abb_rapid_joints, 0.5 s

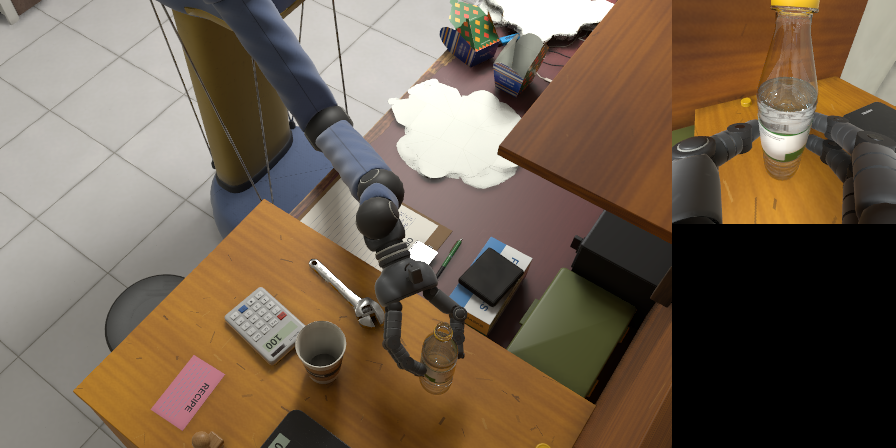R joints 30 -6 30 102 22 -56 57, 940 -602 110, 80 -45 -40, -49 -87 -2, 52, tips 0 -37 176, 15 38 178, -15 37 177. Torso joints 740. Camera 1141 -1089 1267, -36 43 -82, 79 61 -3
MoveAbsJ [30.0,-6.0,29.7,102.5,21.6,-55.6,57.4], vmax, fine, tool0;
g_MoveTo 52.3;
Set_thumb [0.0,-37.4,176.2];
Set_index [15.2,37.5,177.5];
Set_middle [-15.2,37.2,177.5];
Set_torso [740.2];

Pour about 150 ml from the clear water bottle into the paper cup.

MoveAbsJ [33.9,-8.6,28.4,102.7,37.9,-49.1,59.1], vmax, fine, tool0;
g_MoveTo 37.6;
Set_thumb [0.0,-26.9,173.2];
Set_index [15.2,27.9,175.8];
Set_middle [-15.2,28.5,175.8];
